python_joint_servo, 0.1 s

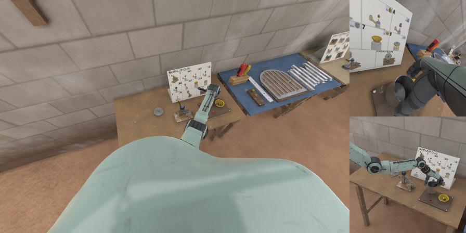R joints 47 37 54 -7 -55 11, 582 -543 129, -1 0 -100, 55 -83 -1, 102, tips 19 -5 149, 31 116 150, 9 116 150, -13 49 80. Torso joints 819. Base. Camera 93 -24 942, 46 -18 -87, -36 -93 0
arm.servo_j([0.824, 0.646, 0.939, -0.120, -0.955, 0.197])
arm.gripper.move(0.102)
arm.move_thumb(0.019, -0.005, 0.149)
arm.move_index(0.031, 0.116, 0.150)
arm.move_middle(0.009, 0.116, 0.150)
arm.move_ring(-0.013, 0.049, 0.080)
torso.move(0.819)
base.move(0.000, 0.000, 0.000)

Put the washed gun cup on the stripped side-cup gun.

arm.servo_j([0.822, 0.650, 0.890, -0.126, -0.906, 0.206])
arm.move_thumb(0.019, -0.004, 0.149)
